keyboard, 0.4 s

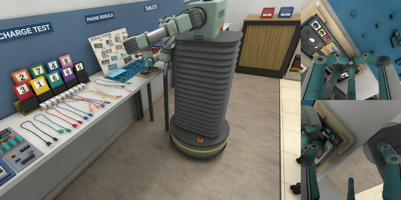R 48 504 1202, -24 97 6, 92 25 -30, 142, tips 0 -84 145, 68 39 146, -67 39 146. L -62 493 1253, -7 100 5, -82 -8 57, 17, tips 0 18 132, 14 -7 132, -15 -6 131. Base. Camera 1310, -4 54 84, 100 8 0

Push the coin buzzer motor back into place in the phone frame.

R> d1 f2 x12 L> x15
